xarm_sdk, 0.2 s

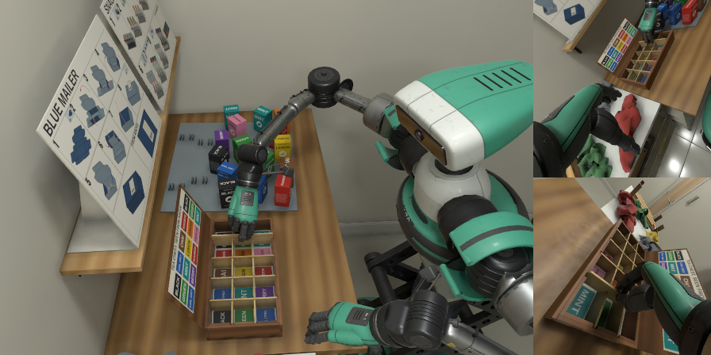R 523 -127 75, 22 2 -98, 13 99 5, 0, tips 14 41 124, 24 53 126, 6 54 124, -10 43 56, -22 41 51. L 375 300 247, 0 -1 -100, -77 64 -1, 96, tips 15 12 123, 21 -106 124, 4 -106 125, -13 -107 122, -28 -104 102. Base. Camera 571 683 1026, -10 -73 -68, -99 14 -1
right.set_servo_cartesian([522.7, -126.6, 75.3, 177.2, 12.3, 171.8])
right.set_gripper_position(0)
right.move_thumb(14.1, 41.4, 123.7)
right.move_index(23.7, 52.6, 125.7)
right.move_middle(6.1, 53.9, 124.4)
right.move_ring(-10.0, 43.5, 55.7)
right.move_little(-21.8, 41.4, 50.6)
left.set_servo_cartesian([375.2, 299.6, 247.3, -179.7, -0.2, -130.1])
left.set_gripper_position(850)
left.move_thumb(15.1, 12.0, 123.1)
left.move_index(21.1, -105.7, 124.2)
left.move_middle(4.0, -106.2, 125.3)
left.move_ring(-12.5, -106.9, 121.5)
left.move_little(-28.1, -104.4, 102.2)
base.move(0.0, 0.0, 0.0)

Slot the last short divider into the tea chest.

right.set_servo_cartesian([523.0, -126.5, 69.7, 177.3, 12.4, 171.8])
right.move_thumb(24.9, 90.4, 87.6)
right.move_index(15.8, 24.3, 109.2)
right.move_middle(4.0, 29.1, 106.6)
right.move_ring(-10.1, 43.7, 55.5)
right.move_little(-21.4, 41.4, 50.6)
left.set_servo_cartesian([375.3, 299.5, 247.3, -179.7, -0.2, -130.1])
